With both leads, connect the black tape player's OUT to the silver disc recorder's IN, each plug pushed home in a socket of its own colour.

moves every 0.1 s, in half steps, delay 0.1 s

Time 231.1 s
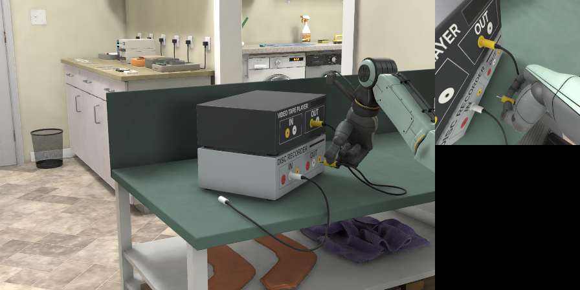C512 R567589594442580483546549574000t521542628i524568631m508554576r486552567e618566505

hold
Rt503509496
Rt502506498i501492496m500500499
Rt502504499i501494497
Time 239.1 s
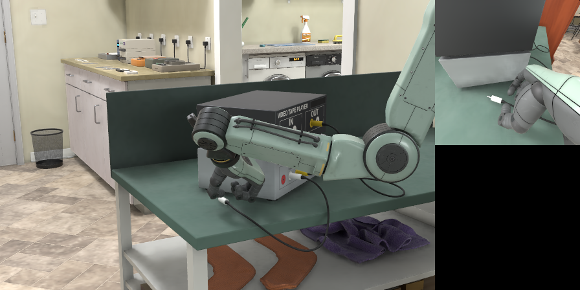C512 R503599573472586542588507546013t522534629i523579631m508552589r487548579e578559517

R496498504
hold
hold
hold
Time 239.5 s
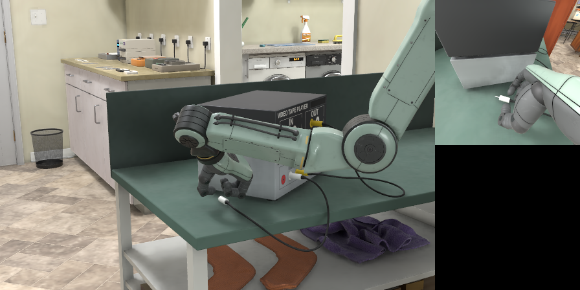C512 R500599575476587542590504543013t522534629i523579631m508552589r487548579e572556518

hold
R499502499
hold
hold
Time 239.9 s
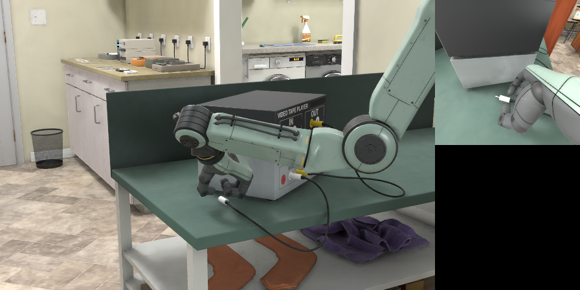C512 R500599575475587542590504543013t522534629i523579631m508552589r487548579e572556518

hold
hold
R509514519495506491500
R519526532490512484500
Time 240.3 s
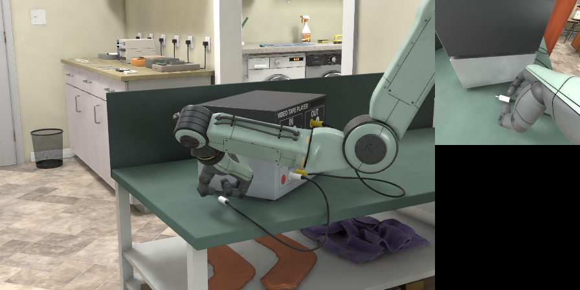C512 R500599575476588542590504543013t522534629i523579631m508552589r487548579e572556518

R514528523493510490500
R505526509
R500522500
R500518497
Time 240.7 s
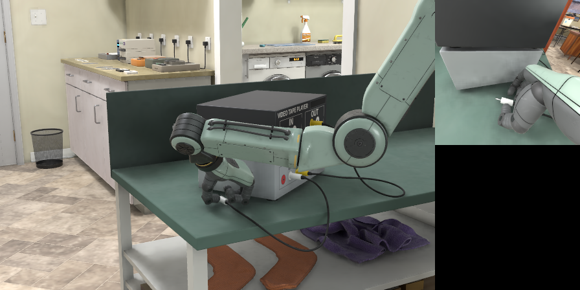C512 R503606579484590540593500538013t522534629i523579631m508552589r487548579e569554522

R501512499
R501510499499500499500
R500508500
hold
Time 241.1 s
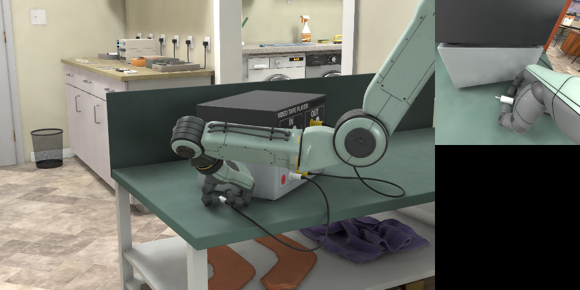C512 R503607579484590540593500538012t523534628i523579630m508552589r487548579e568554522

Rt499501501i500499501
Rt499504501i500496501
R501506501
R501506501t499504500i500495500
Ri501495500
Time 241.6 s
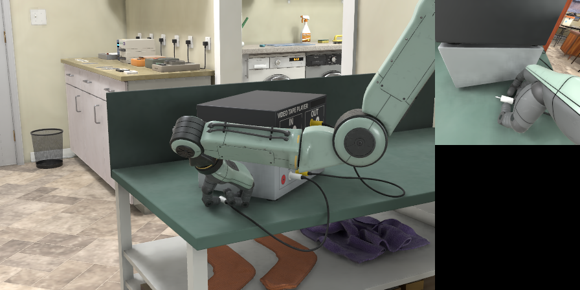C512 R503607579484590539593500538009t523536629i524576631m508552589r487548579e568554522

Rt499502500i501495500
Ri500495500
Rt499502500i500495500
Rt499503500i500495500
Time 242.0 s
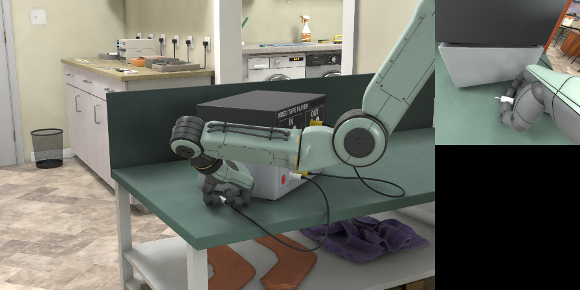C512 R503607579484591539593500538004t523538628i524570630m508552589r487548579e568554522

Rt499500500i500499499
Rt500504498i501496497m500500497r500500497
Rt500508496i501493495m500500496r500500496
Rt500509497i501492496
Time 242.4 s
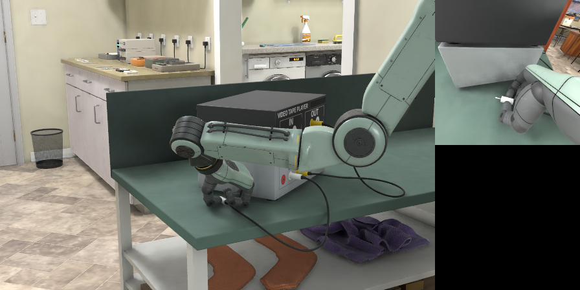C512 R503607579484591539593500538002t523539627i525568630m508552588r487548578e568554522

Rt500510497i501491496m500500496r500500497
Rm500500496r500500497
Rm500500496r500500497
R503504500m500500496r500501497
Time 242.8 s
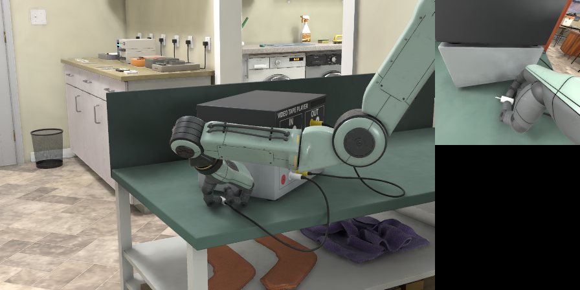C512 R503607579484591539593500538001t523540628i525567630m508552582r487548574e568554522

R503502500m500500496r500501497
R503494500e501490499
R503478500i502491496m500501497r500501497e501474499
R500460500t501508497i502492497e500462500
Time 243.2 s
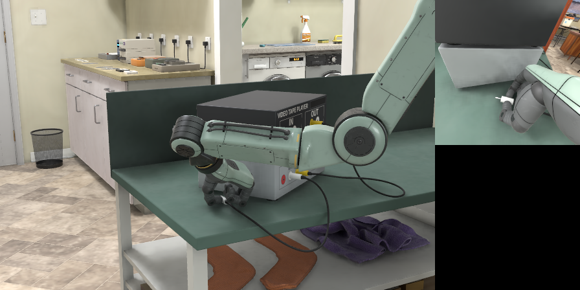C512 R503606579485591539593500538000t523540628i525567630m508552578r487549570e568553522

R500450500t501505498i501495498m500501498r500501498e500460500
R500450500t500504498i500496498m500501499r500501498e500460500
R500458500r499502499e500460500
R500470500e500460500
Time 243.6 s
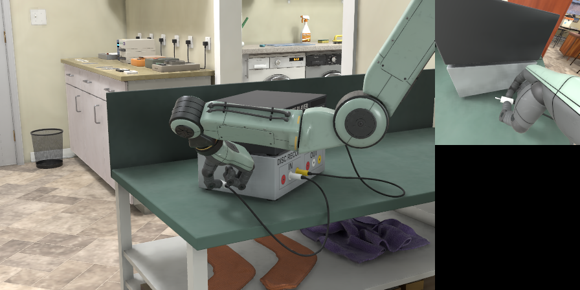C512 R503595579484591539593500538002t523540628i525567631m508554576r487551567e568545522

R500486500t501505498e500470500
hold
R500500500
hold
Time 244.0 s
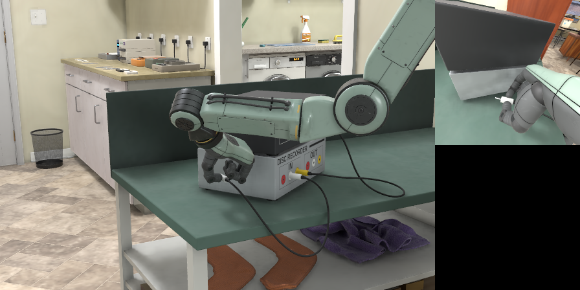C512 R503593579485591539593499538002t523540628i525567631m508554576r486552567e568539522

hold
hold
R515494475501492507500
R530488453504486513500
R544480447504482516500t501506498
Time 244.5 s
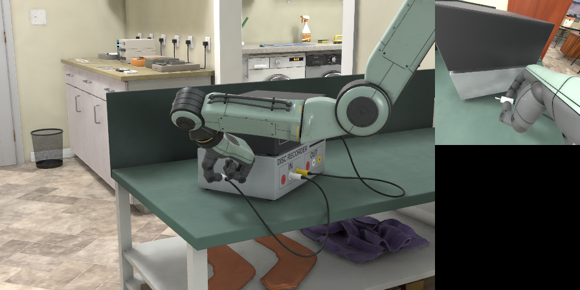C512 R504592577482590539592501540002t523540628i525567631m508554576r486552567e571541520

R548472452504482516500t501507497i501494497
R549468459504482516500t501508497i501493497
R552460467501482516500t501509496i501492496
R556452475498484513500i502491496
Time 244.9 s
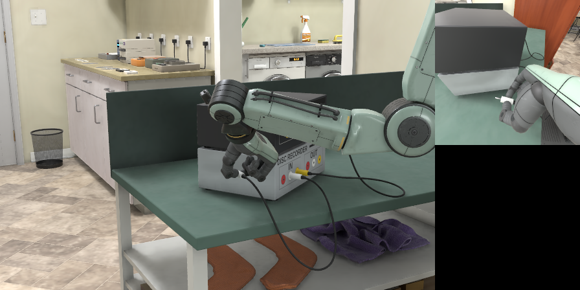C512 R513586566466586538585510552002t523540628i525567631m508554576r486552567e592548514

R563444482495486513500t502510495i502491495
R570436492495486513500t502511495i502490495
R576430505494486511500
R579432519490486510500
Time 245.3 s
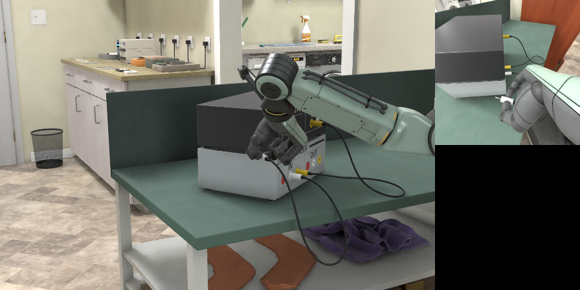C512 R526574562453583531576520561001t523540628i525567631m508554576r486552567e611551511

R574438532488488508500
R565452540490492504500
R558464544491492503500
R553474547493492501500
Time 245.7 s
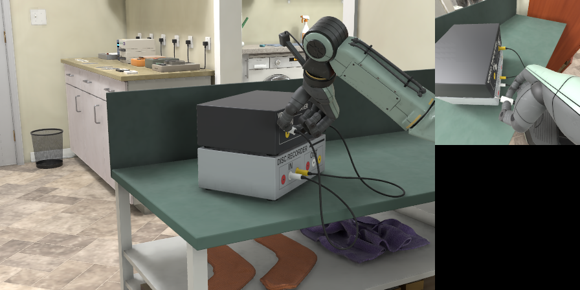C512 R542560568446582519569530566001t523540628i525567631m508554576r486552567e623551508

R548484551493494501500
R545490553493496501500
R544490555494496500500t500508497i501493497
R544492558496496498500t500509496i501492496
